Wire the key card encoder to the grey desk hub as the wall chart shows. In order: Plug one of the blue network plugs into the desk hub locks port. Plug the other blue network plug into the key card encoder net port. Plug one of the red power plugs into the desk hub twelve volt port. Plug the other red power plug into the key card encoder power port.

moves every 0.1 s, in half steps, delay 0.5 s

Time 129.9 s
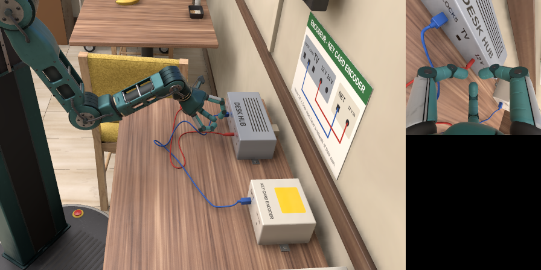C539 R520692505577564497534455417023t500480636i517510636m483510636e422671479

hold
hold
R499476510507502507500
R497454524515504516500
R491452538521506522500
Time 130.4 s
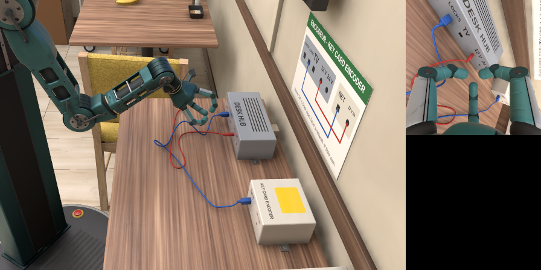C539 R514687505577564497534455417023t500480636i517510636m483510636e418672479

R486468550524506528500
R482484557525506529500
R479498560525506529500
R475512559525506529500
R474520560525504529500
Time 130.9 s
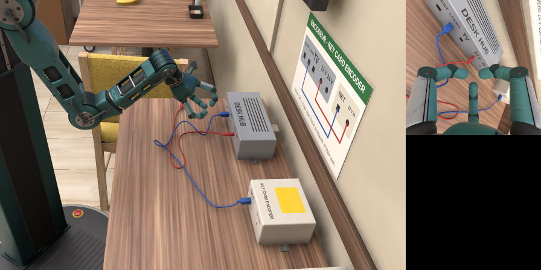C539 R513681508572570500535464414023t500480636i517510636m483510636e422670480

R475524559525504529500
R475528556525506529500
R473532555524508528500
R472534553524506528500
R473534552524506530500
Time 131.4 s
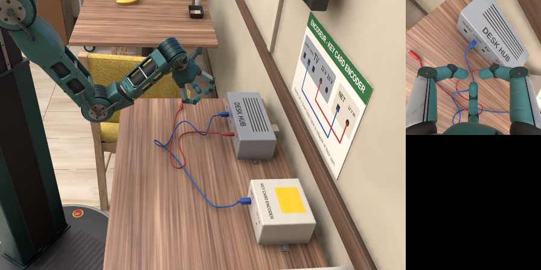C539 R507680524552585513535493407023t500480636i517510636m483510636e430666484

R473536549524508530500
R475540545522510529500
R474544539521510528500
R477548530519512529500
R481550520519512529500
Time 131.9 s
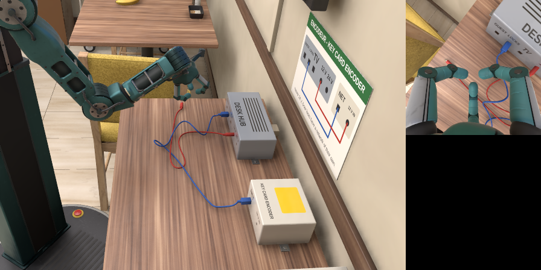C539 R499688539529591530528522406023t500480636i517510636m483510636e430666485

R485544510516510524500
R492532503510508515500
R494520500506506508500
R497510500
hold
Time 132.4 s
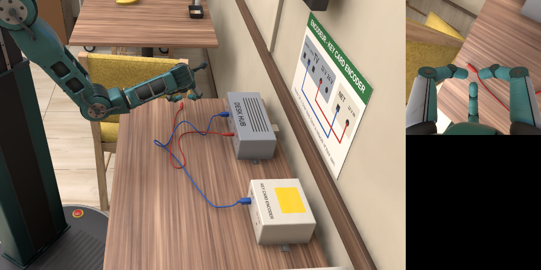C539 R492700550508589545509545411023t500480636i517510636m483510636e428667486

R500500500500500500500
hold
hold
R499516504
R499530510
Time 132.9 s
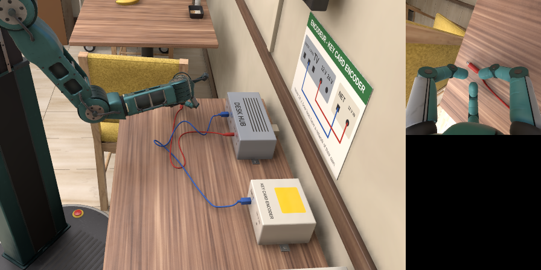C539 R490706551501586552499552414023t500480636i517510636m483510636e427668485

R499530507
R500522503
R500518500
R500516500
R501510499
Rm500500501
hold
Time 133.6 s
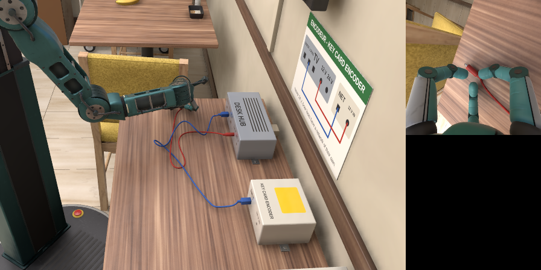C539 R490711553501586551499551414023t500480636i517510636m483510636e427668485

Rt500502500i498499500m501499501
Rt500505500i496498500m504498500
Rm504498500
R500506500t500504500i496498500m504498500
Rt500504500i496498500m504498500
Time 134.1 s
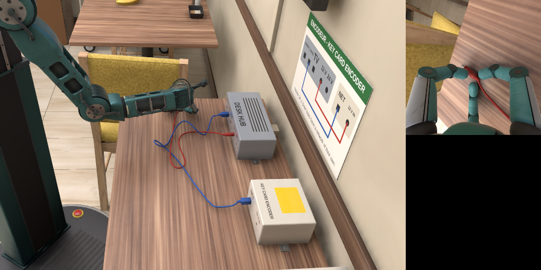C539 R490713553501586552499552414022t500480636i517510636m483510636e427667485

Rt500499500i496498500
Ri496498500m504498500
Ri496498500m504498500
Rt500500501i499500499m500500499
Rt500503499i496498497m503498498
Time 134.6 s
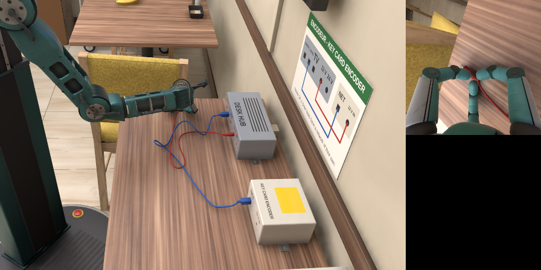C539 R490713553501586551499551414013t500485636i513507636m487508636e427668485

Rt500504498i495497496m504498497
hold
R500504500
R500498500
R500492500
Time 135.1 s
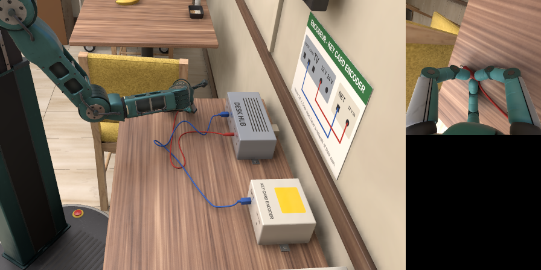C539 R490714553501586552499552414009t500485636i510506637m489506636e427668485

R500484500t500501500
R500476500
R500474500
R500476500m505497497
R500484500
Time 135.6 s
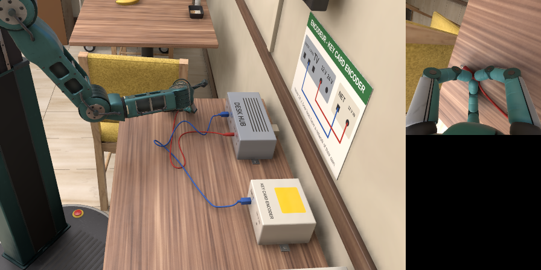C539 R490713553501586551499551414007t500488634i510506637m489506636e427668485

R500490500
Rt500501500
hold
hold
R504474484503504500500t500504498i491495493m509495493
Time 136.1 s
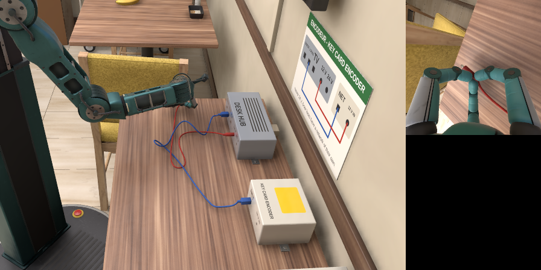C539 R490708553501586551499552414007t500488634i510506637m490506637e427668485

R509448464506510497500t500508495i485491488m514492488
R517432444505514494500i484491487m515491487
R520430431504518496500t500506497i483490486m516491487
R524434421506520497500t500505498m516491487
R527444416506522497500t500505497i482490485m517490486
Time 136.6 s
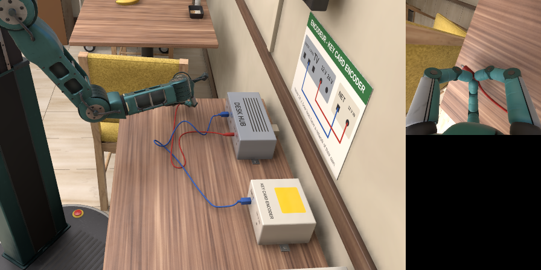C539 R490706552501586552499552414006t500489634i510506637m490506637e427668485

R528452411504524496500t500506496m518490485
R527460407503524497500i481489484
R528470403503526500500t500506496
R531478400503526500500
R529486399503526500500m518489484
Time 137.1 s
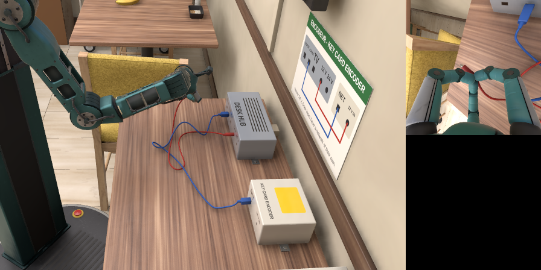C539 R495689536513583555488556418001t500495632i509505637m491505637e424670479

R528492397501528499500t500506496
R525498397501528501500
R523500396501528501500
R522502397501528501500i480489483m519489484
R522506397503530500500
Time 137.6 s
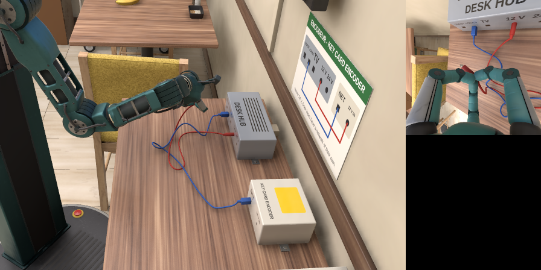C539 R503680510527580553471559425001t500495632i509505638m491505637e422671471

R522508397503530500500t500507495
R522510397500528500500m519489483
R522510397500528500500i480488482
R519512397501530501500
R519514397501530501500
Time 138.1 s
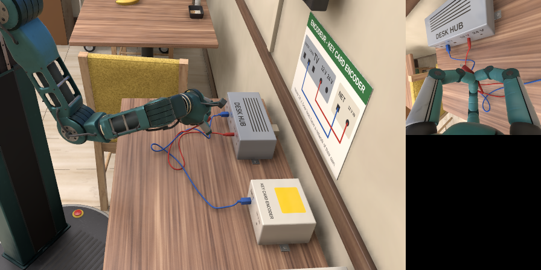C539 R510680483539579547452561436001t500495633i509505638m491505638e421671463

R519518397501530501500
R519522397500530500500
R521524399500530500500
R521528402499532501500
R522536406500532503500
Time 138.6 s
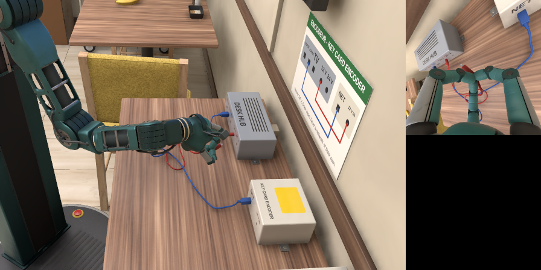C539 R516683455550579537437562453001t500495633i509505638m491505638e421670456

R525546411499534501500
R527554418497534503500
R532556437496528504500
R534554458497522503500
R532538481499514501500
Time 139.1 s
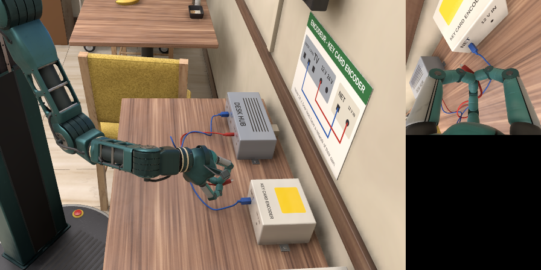C539 R521688430557579524427562470001t500495633i509505638m491505638e423667449

R528520496497506500500
R519506504
R510502504
hold
hold
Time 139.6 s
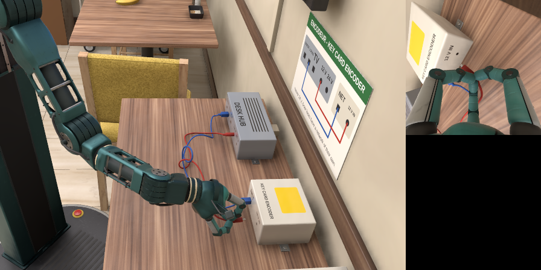C539 R529703410559581508420559491001t500495633i509505638m491505638e428663444

hold
hold
hold
R503500500499502501500
R506500503497502503500
